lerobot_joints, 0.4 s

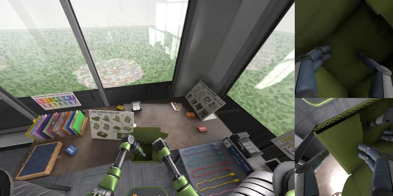R joints -25 -9 100 -25 -101 -45, 409 -107 67, 26 19 -95, 28 92 26, 73, tips 0 -46 146, 12 43 146, -12 44 147. L joints -13 -1 81 40 -92 42, 435 40 22, 25 -24 -94, -77 -63 -5, 66, tips 0 42 146, 12 -41 147, -12 -41 147. Torso joints 762. Base. Camera 112 -2 974, 73 -2 -69, -2 -100 0
{"right_j1.pos": -25.2, "right_j2.pos": -9.2, "right_j3.pos": 100.2, "right_j4.pos": -24.9, "right_j5.pos": -100.9, "right_j6.pos": -44.9, "right_grip.pos": 58, "right_thumb_x.pos": 0.0, "right_thumb_y.pos": -45.8, "right_thumb_z.pos": 145.7, "right_index_x.pos": 11.5, "right_index_y.pos": 43.4, "right_index_z.pos": 146.2, "right_middle_x.pos": -11.5, "right_middle_y.pos": 44.4, "right_middle_z.pos": 146.6, "left_j1.pos": -13.2, "left_j2.pos": -0.8, "left_j3.pos": 81.1, "left_j4.pos": 40.0, "left_j5.pos": -92.1, "left_j6.pos": 42.2, "left_grip.pos": 52, "left_thumb_x.pos": 0.0, "left_thumb_y.pos": 42.1, "left_thumb_z.pos": 145.5, "left_index_x.pos": 11.5, "left_index_y.pos": -41.1, "left_index_z.pos": 146.6, "left_middle_x.pos": -11.5, "left_middle_y.pos": -41.0, "left_middle_z.pos": 146.5, "t1.pos": 762.5, "forward.pos": 0.0, "left.pos": 0.0, "turn_left.pos": 0.0}

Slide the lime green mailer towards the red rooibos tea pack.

{"right_j1.pos": -30.0, "right_j2.pos": -7.5, "right_j3.pos": 91.6, "right_j4.pos": -40.2, "right_j5.pos": -95.1, "right_j6.pos": -52.5, "right_grip.pos": 57, "right_thumb_x.pos": 0.0, "right_thumb_y.pos": -45.8, "right_thumb_z.pos": 145.8, "right_index_x.pos": 11.5, "right_index_y.pos": 43.4, "right_index_z.pos": 146.6, "right_middle_x.pos": -11.5, "right_middle_y.pos": 44.0, "right_middle_z.pos": 146.2, "left_j1.pos": -13.3, "left_j2.pos": -0.5, "left_j3.pos": 79.6, "left_j4.pos": 39.8, "left_j5.pos": -90.9, "left_j6.pos": 41.5, "left_grip.pos": 54, "left_thumb_x.pos": 0.0, "left_thumb_y.pos": 42.8, "left_thumb_z.pos": 145.8, "left_index_x.pos": 11.5, "left_index_y.pos": -41.6, "left_index_z.pos": 147.3, "left_middle_x.pos": -11.5, "left_middle_y.pos": -43.0, "left_middle_z.pos": 147.5, "t1.pos": 761.7, "forward.pos": 0.0, "left.pos": -0.1, "turn_left.pos": 0.0}
